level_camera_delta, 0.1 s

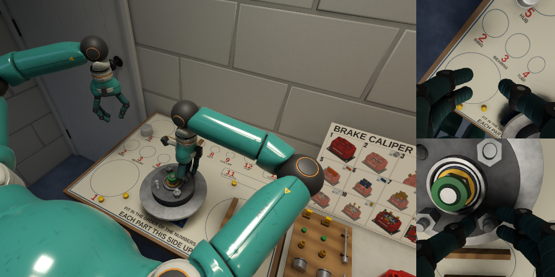R -38 577 461, 1 100 -1, 36 0 93, 21, tips 0 -19 145, 12 19 146, -12 19 146. L -308 498 650, 0 100 0, 97 0 23, 27, tips 0 23 145, 12 -21 146, -12 -22 146. Base. Camera 710, 3 67 74, 100 -5 0

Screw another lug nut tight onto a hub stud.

R501500500499442500496t500504500i500496500m500497500 L500500500500500500499t500500500i500501500m500501500
